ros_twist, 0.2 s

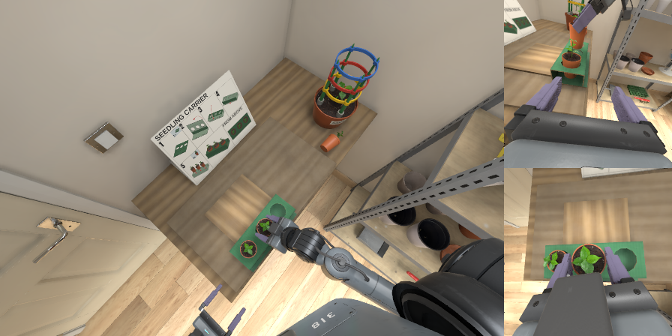R 265 -107 170, 53 31 -79, 50 -86 0, 61. L 117 104 122, 36 -89 -28, -93 -38 1, 94. Base. Head -28 69. Camera 210 -26 959, 32 -17 -93, -46 -89 0

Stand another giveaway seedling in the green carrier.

right_twist: {linear: {x: -0.003, y: 0.002, z: 0.000}, angular: {x: 0.00, y: 0.00, z: 0.00}}
right_gripper: {position: 0.057}
left_twist: {linear: {x: 0.000, y: 0.000, z: 0.000}, angular: {x: 0.00, y: 0.00, z: 0.00}}
left_gripper: {position: 0.094}
cmd_vel: {linear: {x: 0.000, y: 0.000}, angular: {z: 0.00}}
head: {pan: 0.00, tilt: 0.00}
